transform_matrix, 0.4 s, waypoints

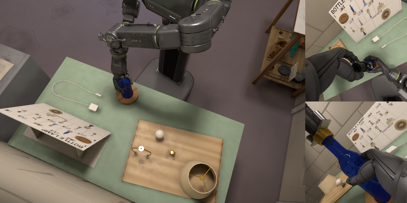R 434 -2 133, 24 97 -3, 97 -24 1, 46, tips 13 8 105, 17 67 106, 4 66 106, -10 68 102, -22 77 91. L 432 -19 292, -41 -11 -91, -86 -30 42, 28, tips 14 -20 104, 20 -60 105, 5 -61 105, -8 -34 51, -17 -33 46. Base. Camera 789 371 1126, -33 -20 -92, -56 83 2
right matrix: -0.001 0.971 0.238 0.434 0.034 -0.237 0.971 -0.002 0.999 0.009 -0.033 0.133; gripper: 0.046; thumb: 0.013 0.008 0.105; index: 0.017 0.067 0.106; middle: 0.004 0.066 0.106; ring: -0.010 0.068 0.102; little: -0.022 0.077 0.091
left matrix: 0.320 -0.856 -0.406 0.432 -0.947 -0.301 -0.111 -0.019 -0.027 0.420 -0.907 0.292; gripper: 0.028; thumb: 0.014 -0.020 0.104; index: 0.020 -0.060 0.105; middle: 0.005 -0.061 0.105; ring: -0.008 -0.034 0.051; little: -0.017 -0.033 0.046
base: 0.000 0.000 0.000

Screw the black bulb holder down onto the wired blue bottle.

right matrix: 0.003 0.972 0.236 0.434 0.031 -0.236 0.971 -0.002 1.000 0.004 -0.031 0.132; gripper: 0.032; thumb: 0.014 0.037 0.101; index: 0.016 0.051 0.103; middle: 0.004 0.056 0.103; ring: -0.009 0.062 0.101; little: -0.022 0.076 0.091
left matrix: -0.643 -0.691 -0.329 0.431 -0.765 0.573 0.293 -0.020 -0.014 0.440 -0.898 0.291; gripper: 0.013; thumb: 0.014 -0.038 0.099; index: 0.019 -0.050 0.103; middle: 0.005 -0.050 0.102; ring: -0.008 -0.034 0.048; little: -0.018 -0.034 0.043
